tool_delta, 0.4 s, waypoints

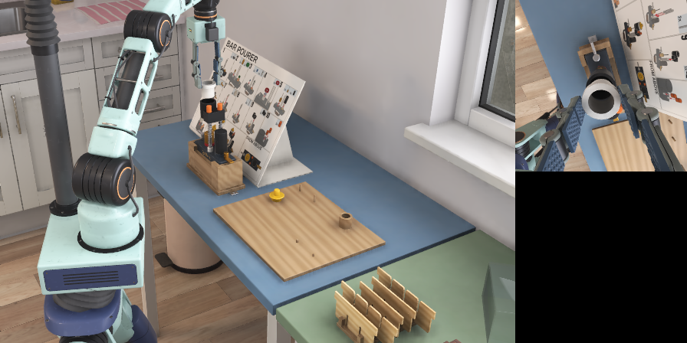R -142 701 1861, 0 100 1, 88 0 48, 47. Base. Camera 1001, 0 48 88, 100 -1 0

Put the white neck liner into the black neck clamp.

R499500504500503500490 B500500500
